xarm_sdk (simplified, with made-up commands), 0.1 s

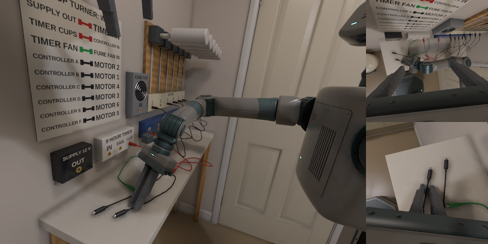R 581 140 22, 20 42 -88, 90 -43 0, 16. L 594 164 514, 18 -49 -85, 0 -87 50, 128. Base. Camera 336 510 403, 31 -92 -25, -93 -34 10
right.set_servo_cartesian([581.3, 140.2, 22.3, -180.0, -28.0, 64.7])
right.set_gripper_position(103)
left.set_servo_cartesian([593.7, 164.4, 513.8, 149.5, -8.7, 5.3])
left.set_gripper_position(850)
base.move(0.0, 0.0, 0.0)

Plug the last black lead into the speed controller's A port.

right.set_servo_cartesian([578.1, 133.7, 50.2, -180.0, -28.0, 64.7])
left.set_servo_cartesian([593.4, 164.4, 513.9, 149.5, -8.7, 5.3])
